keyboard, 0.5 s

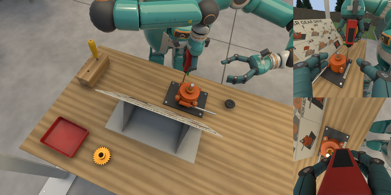R 195 526 467, 3 100 2, -5 -2 100, 35, tips 0 -26 145, 12 27 146, -12 26 146. L 354 523 436, -95 31 -3, -3 1 100, 70, tips 0 44 145, 12 -42 146, -12 -43 147. Base. Camera 727, 3 87 50, 100 -3 0

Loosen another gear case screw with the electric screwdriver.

R> f8 x15
